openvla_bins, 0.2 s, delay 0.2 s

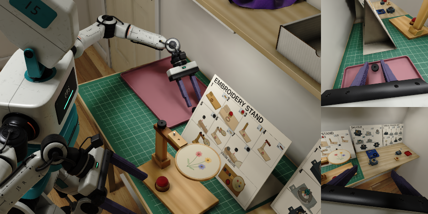R -55 233 1153, 77 51 39, -6 65 -76, 128. L 146 -21 1879, 36 93 -6, -88 32 -35, 45. Base. Camera 1275, 0 -76 -65

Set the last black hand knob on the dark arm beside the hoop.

128 128 128 128 128 128 255 128 131 129 128 128 128 91 128 128 128
